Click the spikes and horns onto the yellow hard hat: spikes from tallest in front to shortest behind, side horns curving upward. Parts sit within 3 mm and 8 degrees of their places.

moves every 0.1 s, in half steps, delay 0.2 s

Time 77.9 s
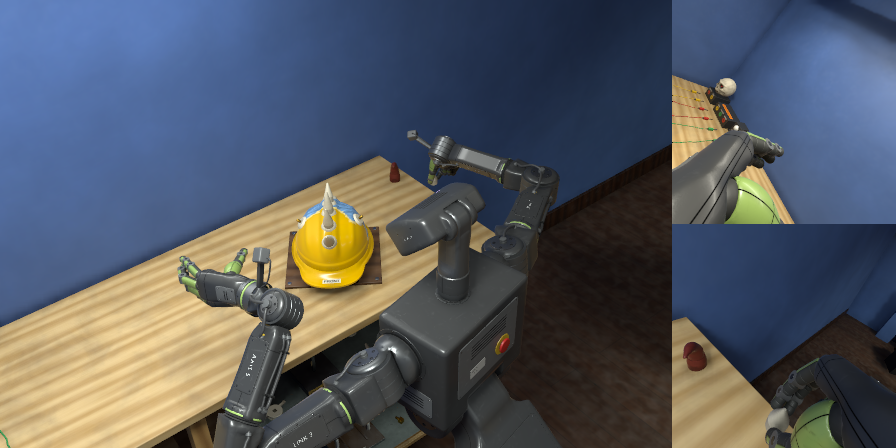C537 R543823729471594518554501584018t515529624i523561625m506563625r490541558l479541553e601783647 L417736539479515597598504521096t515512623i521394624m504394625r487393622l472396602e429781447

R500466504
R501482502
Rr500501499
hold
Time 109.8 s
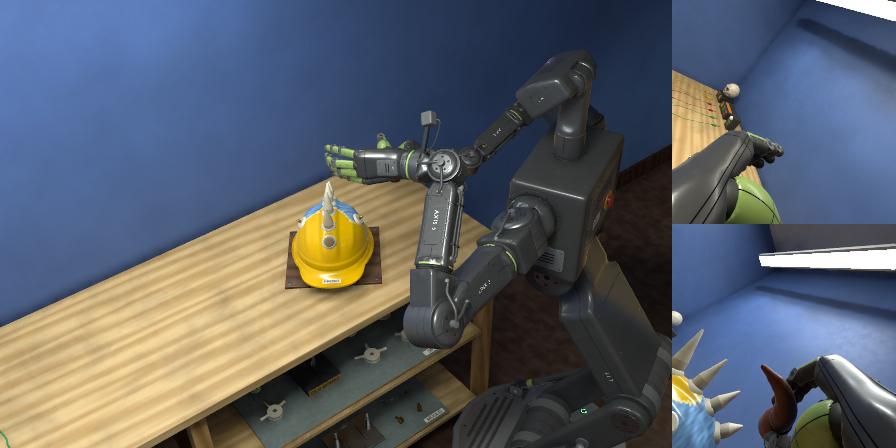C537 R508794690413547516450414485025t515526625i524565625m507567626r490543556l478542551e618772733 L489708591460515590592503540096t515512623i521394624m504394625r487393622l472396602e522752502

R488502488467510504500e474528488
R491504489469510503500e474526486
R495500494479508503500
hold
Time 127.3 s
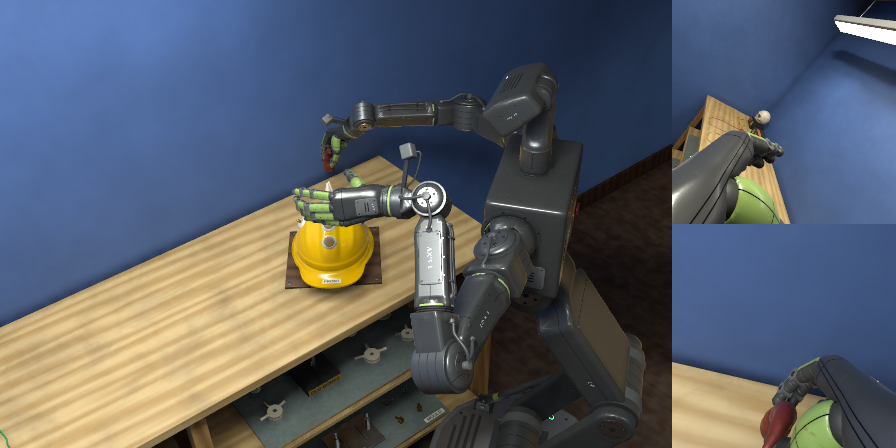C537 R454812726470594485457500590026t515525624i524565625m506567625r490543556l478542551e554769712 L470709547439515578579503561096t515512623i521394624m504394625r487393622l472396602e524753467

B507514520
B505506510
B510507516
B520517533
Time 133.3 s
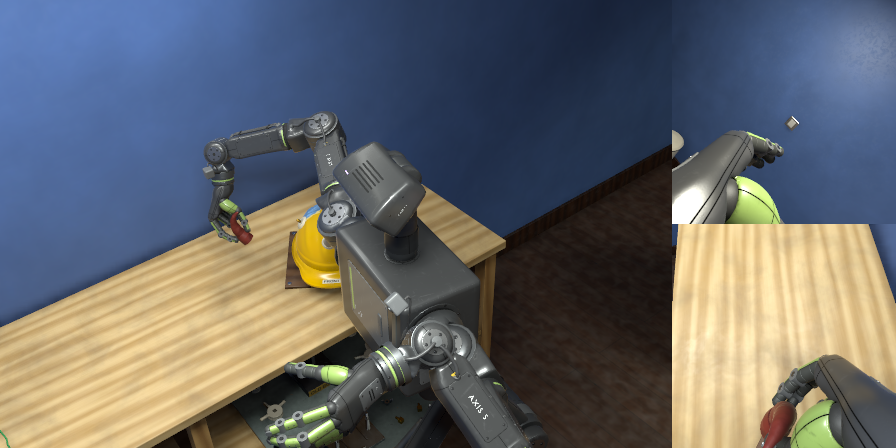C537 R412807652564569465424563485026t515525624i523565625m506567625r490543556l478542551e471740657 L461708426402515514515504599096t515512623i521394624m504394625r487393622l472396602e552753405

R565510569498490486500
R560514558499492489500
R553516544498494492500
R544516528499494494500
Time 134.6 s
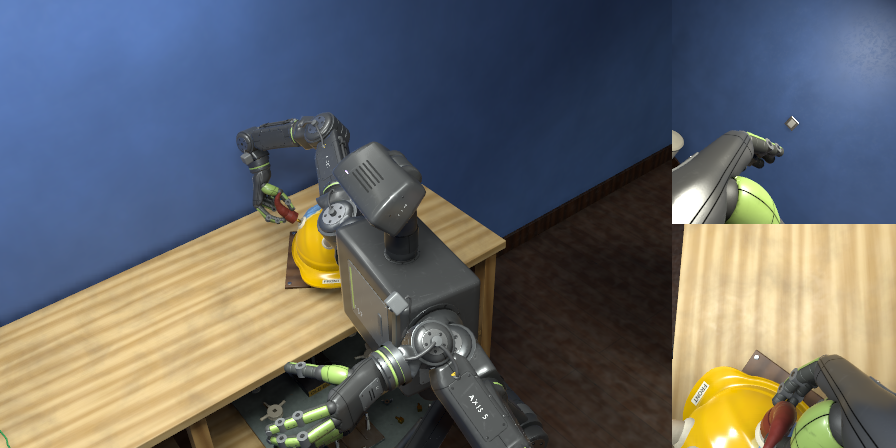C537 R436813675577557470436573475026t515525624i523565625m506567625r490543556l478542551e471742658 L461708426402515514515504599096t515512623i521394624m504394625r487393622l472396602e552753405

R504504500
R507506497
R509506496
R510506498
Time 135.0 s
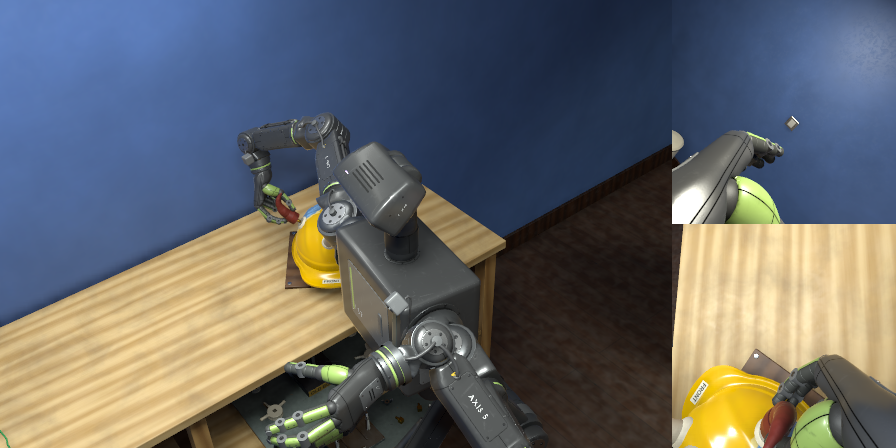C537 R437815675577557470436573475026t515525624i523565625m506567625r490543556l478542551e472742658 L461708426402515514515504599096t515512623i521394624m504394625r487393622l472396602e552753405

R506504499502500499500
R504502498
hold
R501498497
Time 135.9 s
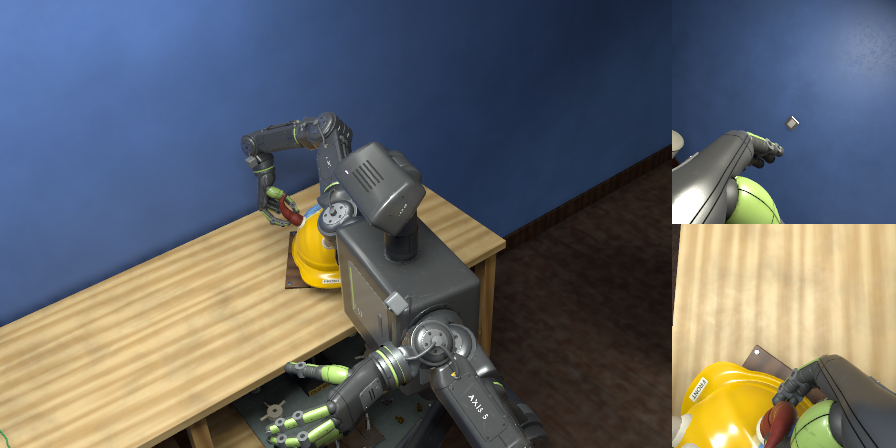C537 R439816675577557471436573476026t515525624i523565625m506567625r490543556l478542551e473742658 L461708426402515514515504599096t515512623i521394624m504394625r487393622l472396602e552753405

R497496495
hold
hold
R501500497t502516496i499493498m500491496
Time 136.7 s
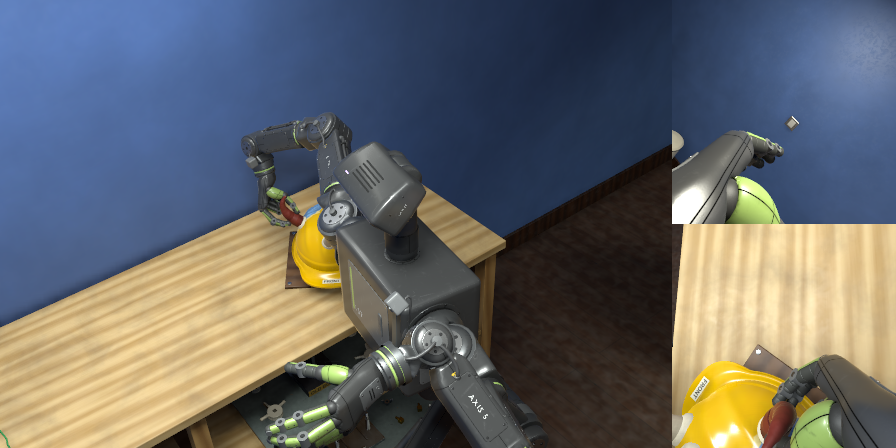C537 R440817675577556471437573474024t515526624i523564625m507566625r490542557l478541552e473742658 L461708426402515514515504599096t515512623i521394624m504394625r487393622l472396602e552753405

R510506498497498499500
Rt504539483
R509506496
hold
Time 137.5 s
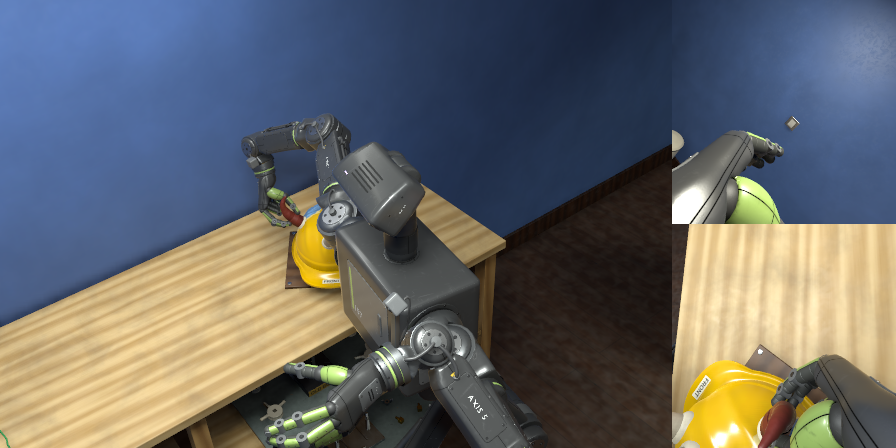C537 R440817675578556471437573472024t516525624i524563625m506565624r490543556l478542551e472743658 L461708426402515514515504599096t515512623i521394624m504394625r487393622l472396602e552753405

R526518495
R529520496m499483493l501500499
R531520497
hold
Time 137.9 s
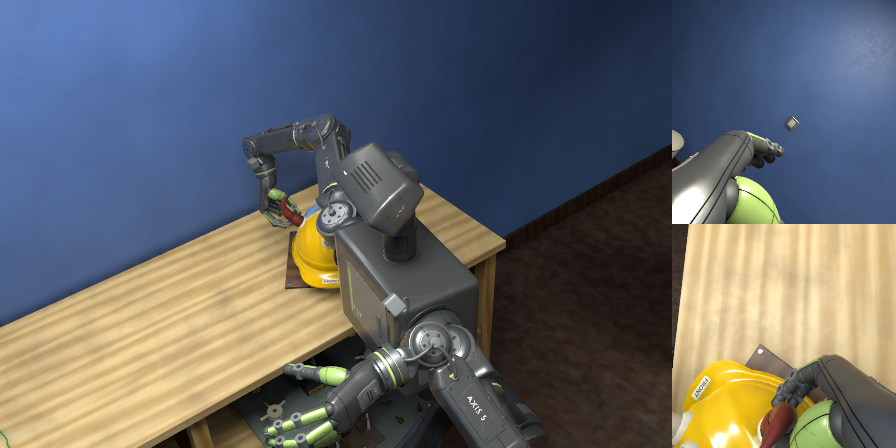C537 R440818675577556471437572472024t517523624i524561624m506563623r490543556l478542551e473743658 L461708426402515514515503599096t515512623i521394624m504394625r487393622l472396602e552753405

R530518497
hold
hold
R515504500
R503494501
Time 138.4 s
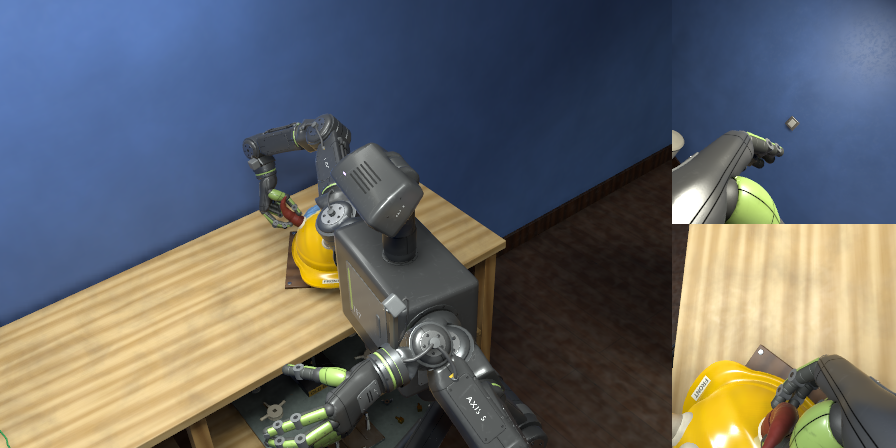C537 R440818675577556470437572472024t517522624i524560623m505563622r490543556l478542551e473743658 L461708426402515514515503599096t515512623i521394624m504394625r487393622l472396602e552753405

R497490499 L504498500
R497490499
R497492499t503539483i497482493m500482492
hold
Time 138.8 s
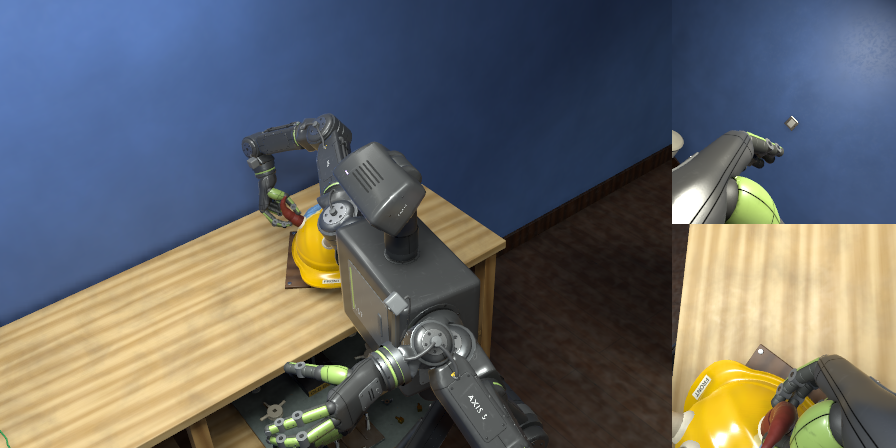C537 R440817675577556471437573472024t517525624i524562624m505565624r490543556l478542551e473743658 L461708427402515514515504599096t515512623i521394624m504394625r487393622l472396602e552753405

hold
Rt501521494i498491497m500490496
Rt500501500i499500500m500499500
Rt500498500i500503500m500502500
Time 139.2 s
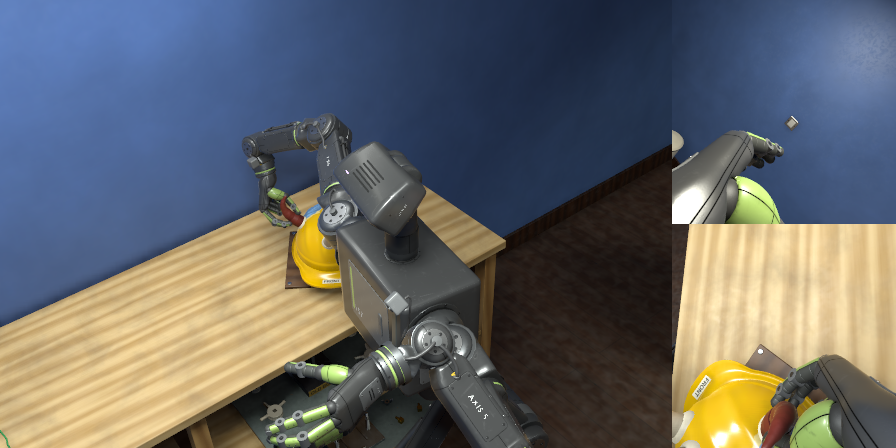C537 R440817675577556471437573472024t517525625i525562625m505565624r490543556l478542551e473743658 L461708427402515514515504599096t515512623i521394624m504394625r487393622l472396602e552753405

Rt500496500i500504500m500504500
Rt500490499i500511500m500510500r500499502l500499501
Rt499489499i500513500m501514500r500497504l500498505
Rt499493500m501508501r500499505l500498504
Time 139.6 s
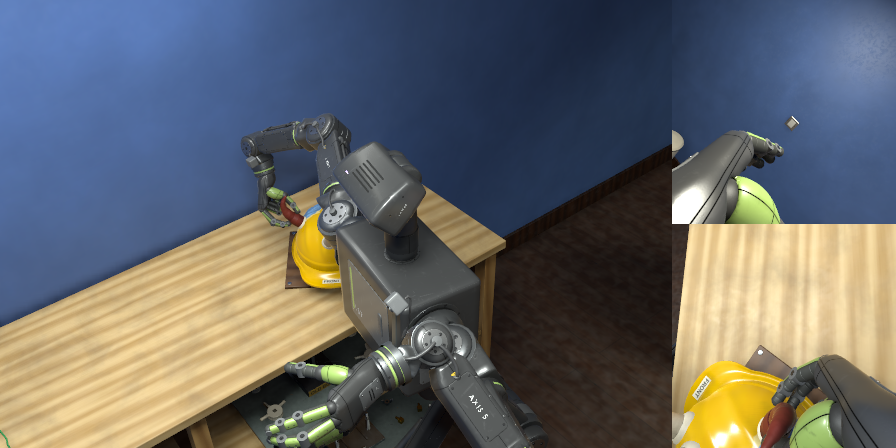C537 R439816675578556471437573472033t517521625i525568625m505570625r490543556l478542551e472743658 L461708426402515514515504599096t515512623i521394624m504394625r487393622l472396602e552753405

Rt499498500i499505500r500499503l501498504
Rt499501500r500501504l501499504
Rl501499504
Rr500501503
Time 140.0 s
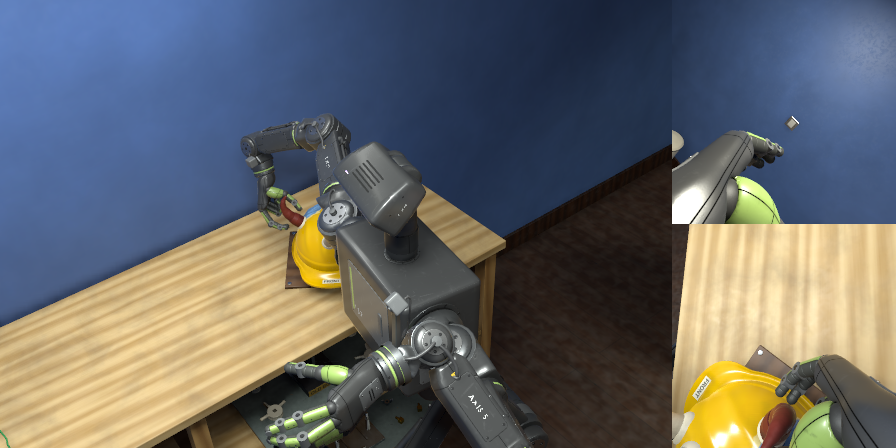C537 R440816675578556471437573472049t516514624i524578625m506578625r490541561l479539556e472743658 L461708426402515514515504599096t515512623i521394624m504394625r487393622l472396602e552753405

Rr500500502
R496494500l500500501
R490492507
R483488515r500499501
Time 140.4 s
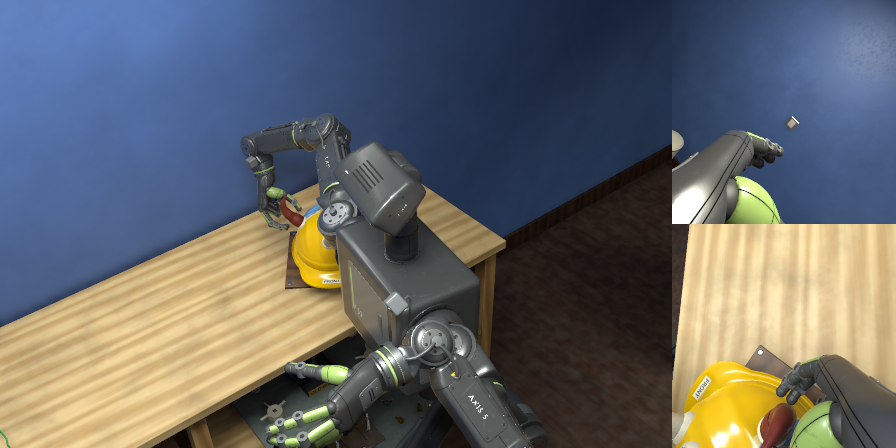C537 R439816675578556471437573472049t515515624i524578625m506578626r490542564l479539559e472743658 L461708426402515514515504599096t515512623i521394624m504394625r487393622l472396602e552753405

R474480521501500502500
R472466522500502504500
R472448520501504506500r500499501
R477428513502504510500
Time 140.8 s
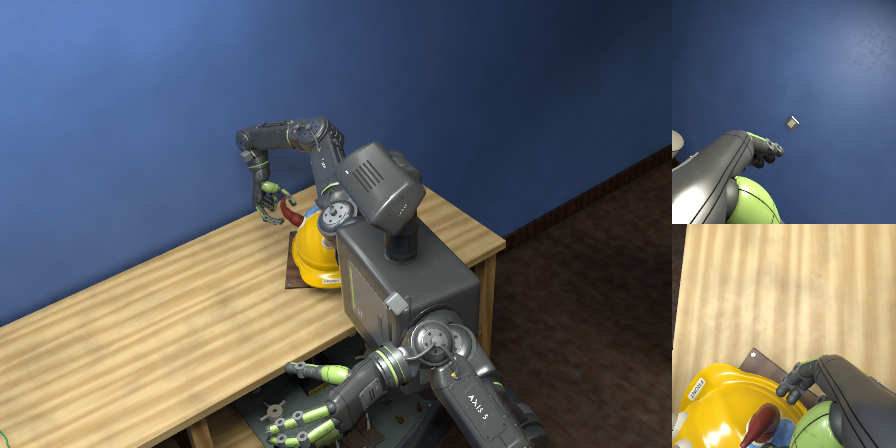C537 R434812680576557470436572473049t515515624i524578625m506578626r490541565l479539559e466745657 L461708426402515514515504599096t515512623i521394624m504394625r487393622l472396602e552753405

R486412502501506517500
R494398496502508519500t500489501i500512501m500512500
R497390488501508522500t500487501i500514501m500514500
R494392478500508520500t500489500i500512500
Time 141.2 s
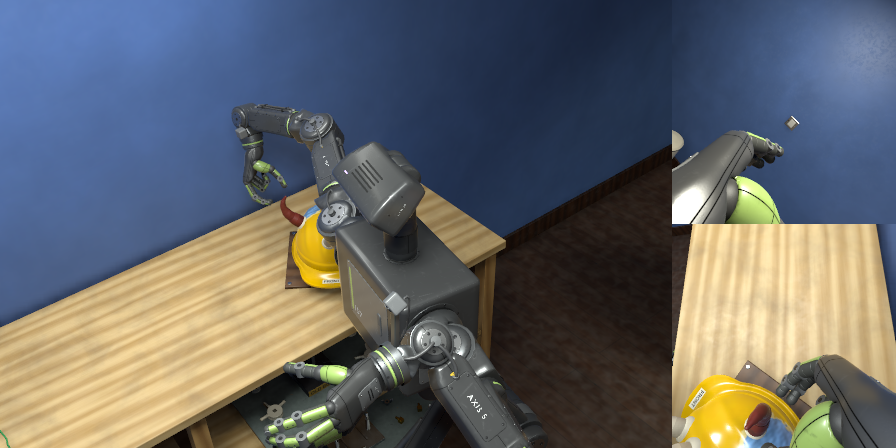C537 R430794681568566468427564477052t515513624i524580625m506580626r490540566l479539559e471740657 L461708426402515514515504599096t515512623i521394624m504394625r487393622l472396602e552753405

R490398469499510518500
R485412463500508515500
R483430459501506513500
R482452462500504509500
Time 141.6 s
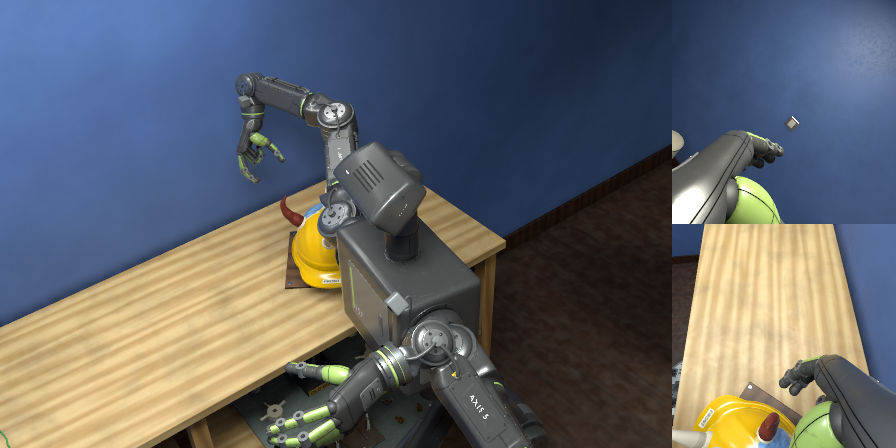C537 R427773676555575465417553482075t515502624i524592625m506592626r490540566l479539559e480732656 L461708426402515514515504599096t515512623i521394624m504394625r487393622l472396602e552753405

R485470467
R489484476
hold
R498498496
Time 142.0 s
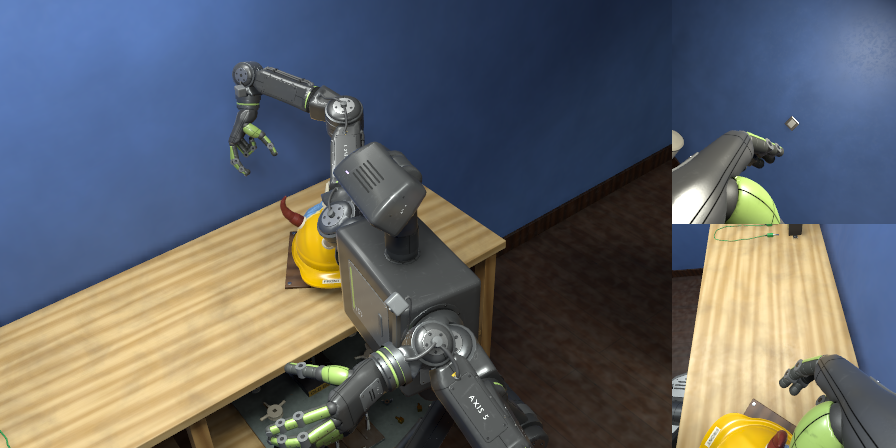C537 R424765669552578464415549484075t515502624i524592625m506592625r490540566l479539559e483730655 L461708426402515514515504599096t515512623i521394624m504394625r487393622l472396602e552753405

hold
hold
hold
hold
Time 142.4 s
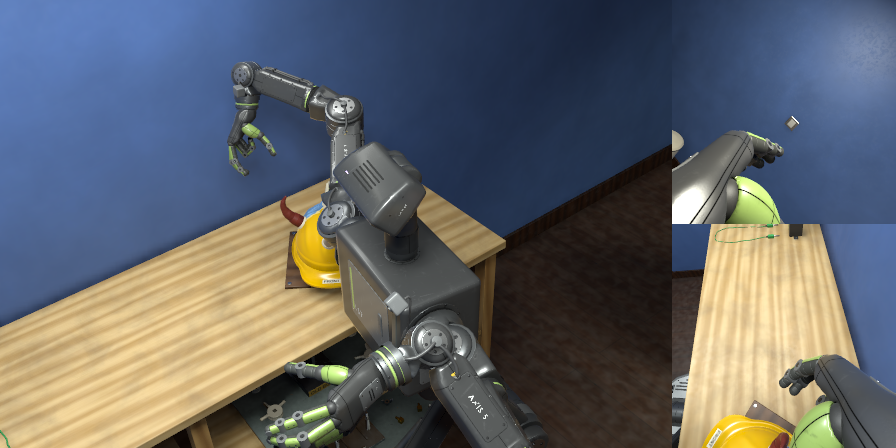C537 R424765669552577463415549484075t515502624i524592625m506592625r490540566l479539559e483730655 L461708426402515514515504599096t515512623i521394624m504394625r487393622l472396602e552753405

hold
hold
hold
hold
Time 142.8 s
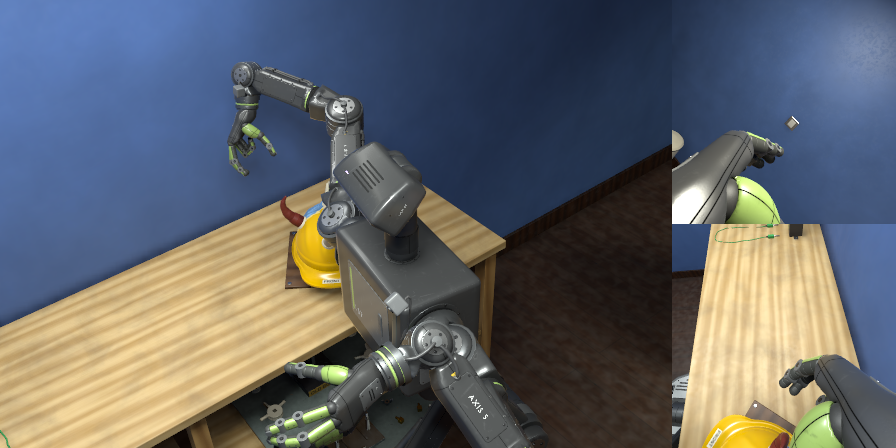C537 R424765669552577463415549484075t515502624i524592625m506592625r490540566l479539559e483730655 L461708426402515514515504599096t515512623i521394624m504394625r487393622l472396602e552753405

done
